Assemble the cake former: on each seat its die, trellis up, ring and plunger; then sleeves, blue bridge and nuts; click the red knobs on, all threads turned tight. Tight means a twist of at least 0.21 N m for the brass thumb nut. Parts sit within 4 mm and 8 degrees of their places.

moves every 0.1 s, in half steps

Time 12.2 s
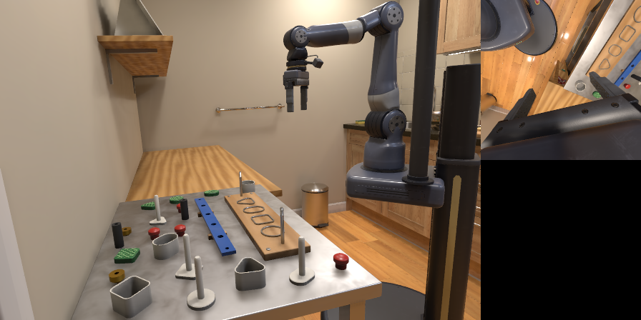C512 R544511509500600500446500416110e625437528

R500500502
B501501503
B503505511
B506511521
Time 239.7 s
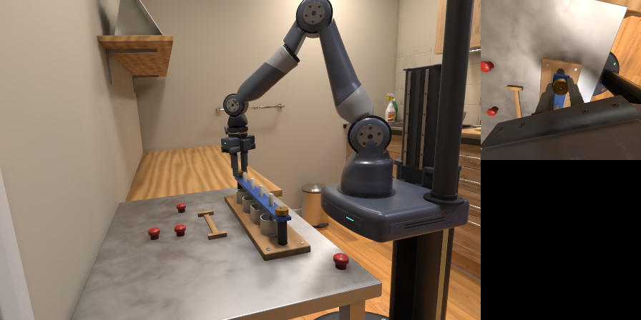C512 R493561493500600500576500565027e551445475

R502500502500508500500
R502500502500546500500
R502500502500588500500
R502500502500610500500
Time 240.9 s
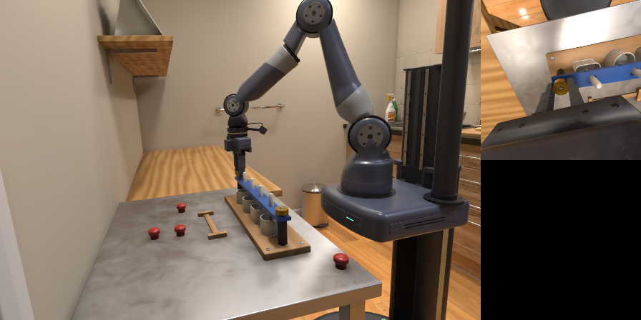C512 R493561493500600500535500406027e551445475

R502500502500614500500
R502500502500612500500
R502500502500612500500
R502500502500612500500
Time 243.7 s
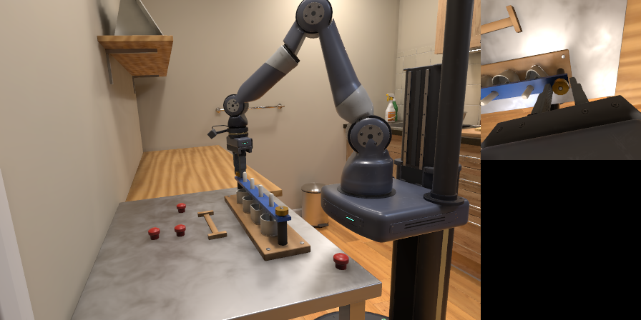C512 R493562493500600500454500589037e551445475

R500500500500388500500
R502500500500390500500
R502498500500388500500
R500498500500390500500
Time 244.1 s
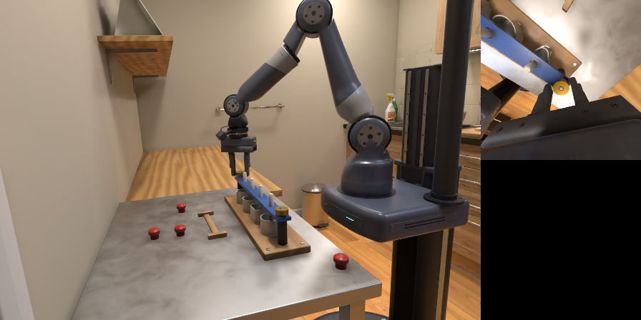C512 R493562493500600500406500535037e551445475

R500500500500386500500
R500500502500386500500
R502498502500388500500
R502498500500390500500
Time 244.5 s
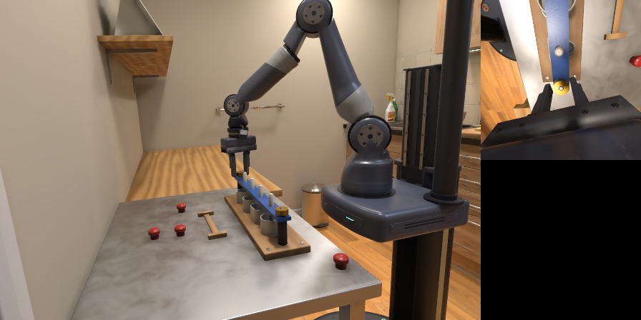C512 R493561493500600500417500444037e551445475

R500500500500388500500
R500500500500388500500
R500500500500388500500
R502500500500388500500
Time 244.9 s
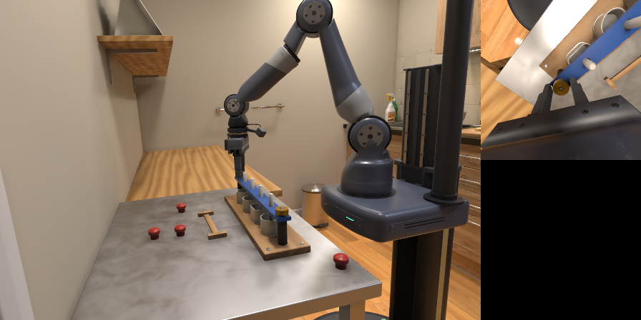C512 R493562493500600500487500401037e551445475

R500500502500388500500
R500498502502388500500
R500498500502388500500
R502500500500388500500
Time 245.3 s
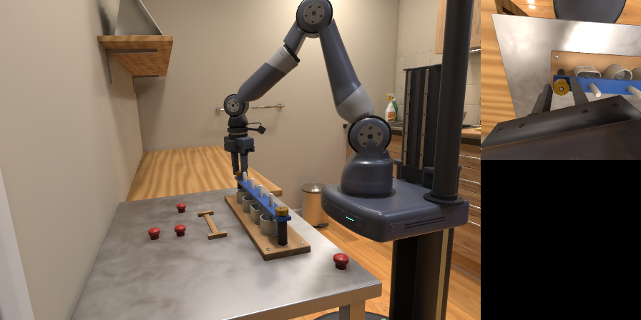C512 R493561493500600500566500425037e551445475

R502500500500388500500
R502500500500388500500
R500498500500388500500
R500498502500390500500
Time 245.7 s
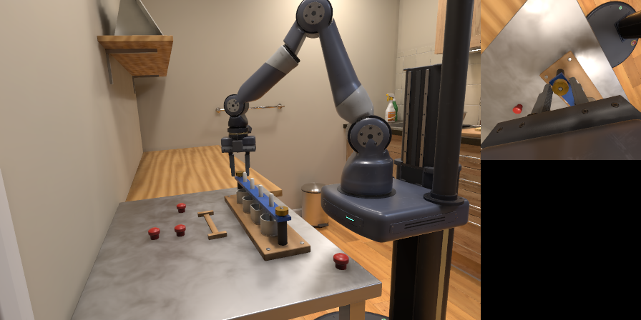C512 R493562493500600500600500500037e551445475

R500500500500388500500
R502500500500396500500
R502500500500436500500
hold
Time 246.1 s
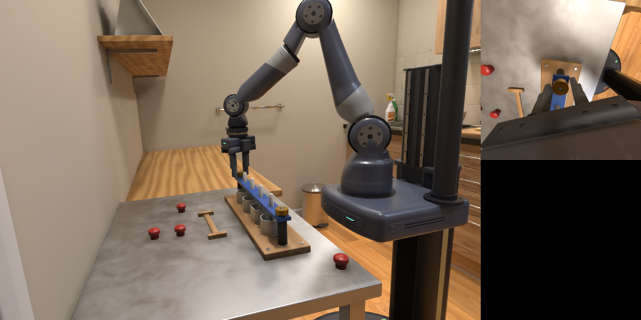C512 R493562493500600500577500564037e551445475

hold
hold
R500498500500500500478
hold
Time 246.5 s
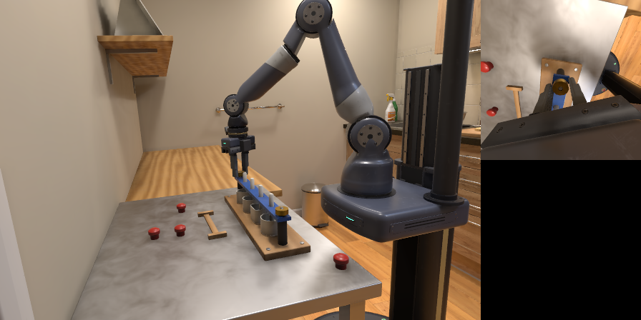C512 R493561493500600500576500565028e551445475

hold
hold
hold
hold
R502500502500526500500
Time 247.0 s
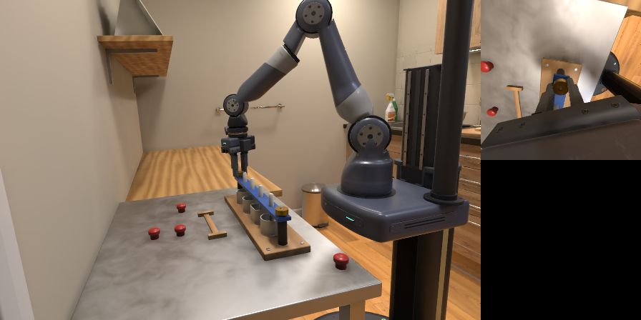C512 R493561493500600500577500563027e551445475

R502500502500570500500
R502500502500600500500
R502500502500610500500
R502500502500612500500
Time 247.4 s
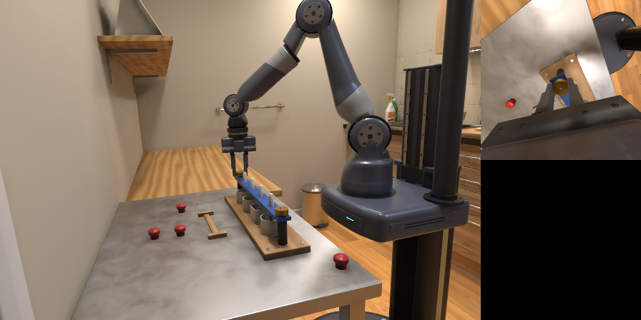C512 R493562493500600500600500495027e551445475

R502500502500610500500
R502500502500614500500
R502500502500614500500
R502500502500612500500
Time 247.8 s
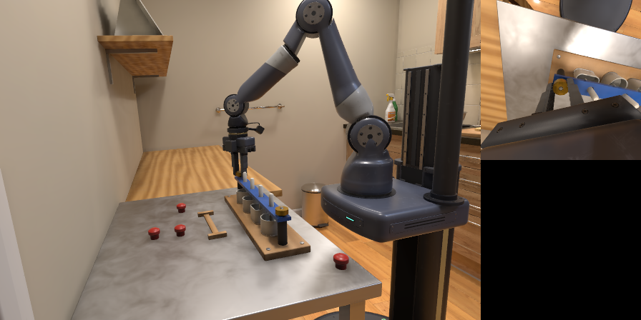C512 R493562493500600500561500421027e551445475

R502500502500610500500
R502500502500610500500
R502500502500612500500
R502500502500614500500
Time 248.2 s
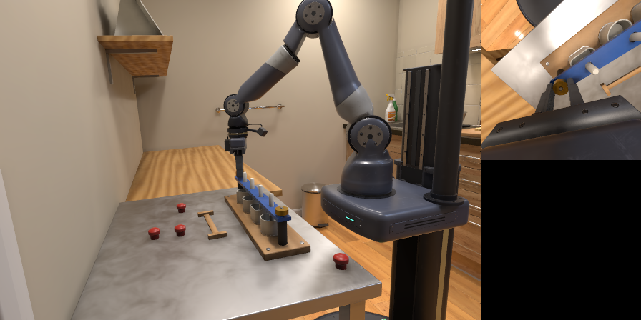C512 R493562493500600500481500402027e551445475

R502500502500610500500
R502500502500610500500
R502500502500612500500
R502500502500612500500
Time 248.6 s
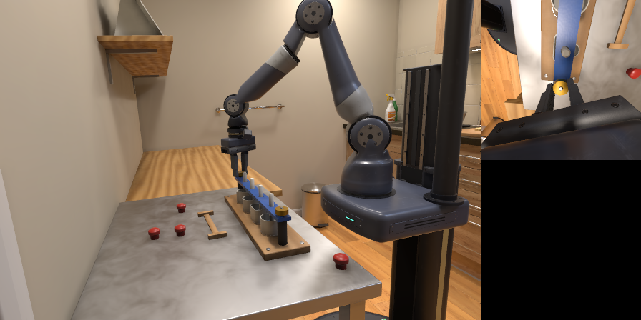C512 R493562493500600500414500448027e551445475

R502500502500612500500
R502500502500610500500
R502500502500610500500
R502500502500614500500
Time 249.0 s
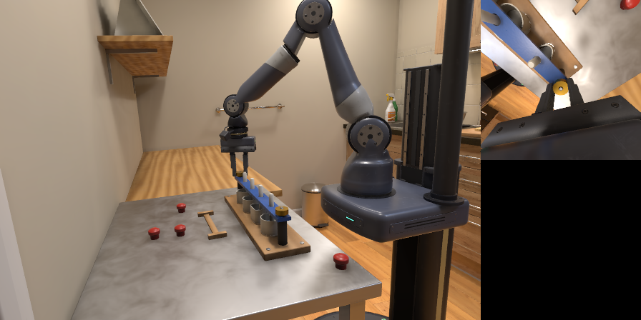C512 R493562493500600500404500529027e551445475

R502500502500612500500
R502500502500612500500
R502500502500612500500
R502500502500614500500
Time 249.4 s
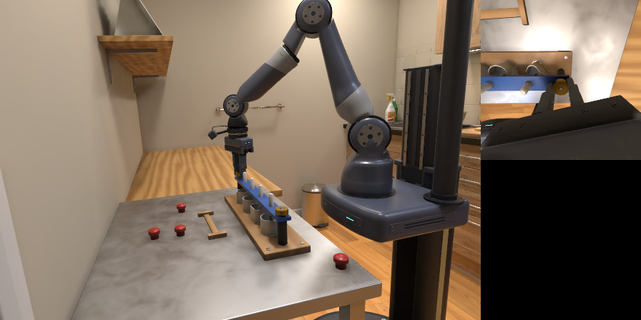C512 R493562493501600500458500591027e551445475

R502500502500614500500
R502500502500588502500
R502500502500540502500
R502500502500512500500
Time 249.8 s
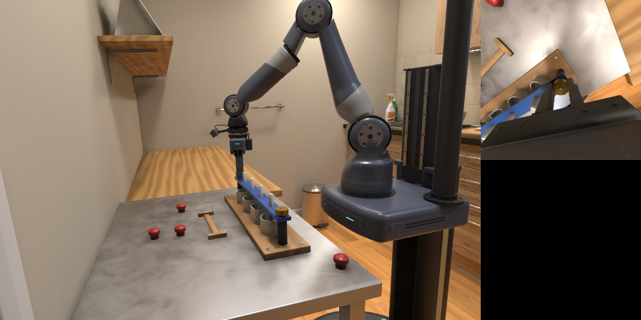C512 R493562493500600500508500600027e551445475

hold
hold
R502500502500498500510
hold
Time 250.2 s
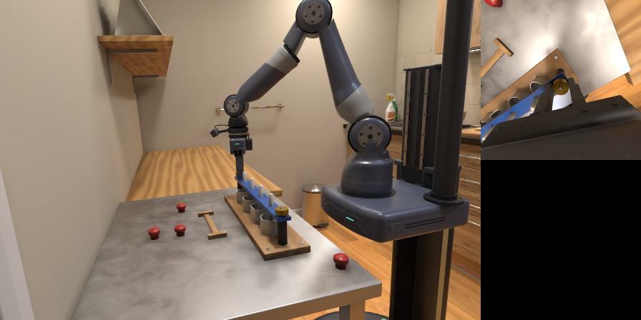C512 R493562493500600500508500600036e551445475

hold
hold
R500498500500474500500
R500498500500430500500
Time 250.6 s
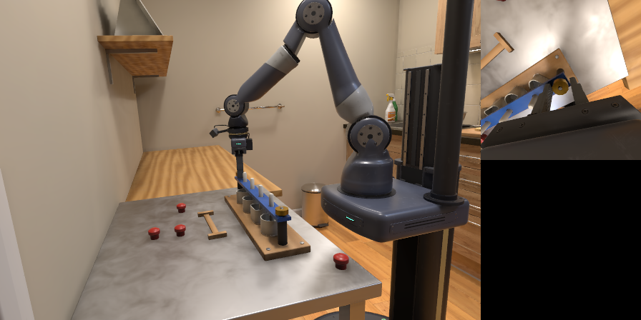C512 R493562493500600500493500600037e551445475

R500500500500398500500
R500500500500388500500
R500500500500388500500
R502500500500390500500
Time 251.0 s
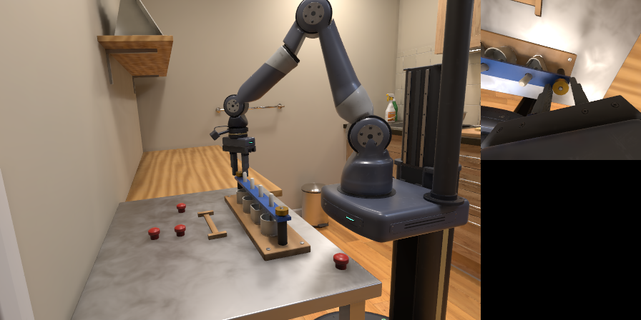C512 R493562493500600500422500562037e551445475

R502500500500388500500
R500498500500388500500
R500498500500386500500
R500500500500388500500
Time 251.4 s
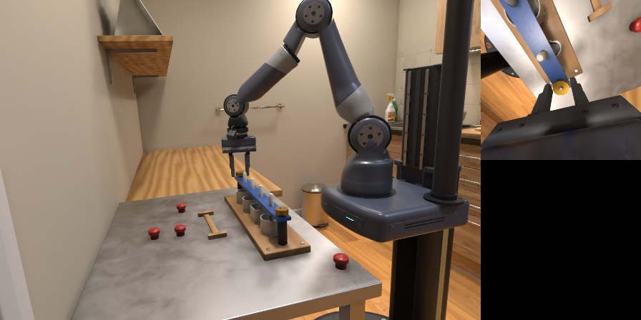C512 R493562493500600500402500482037e551445475

R502500502500388500500
R502500502500390500500
R500498500500388500500
R500498500500390500500
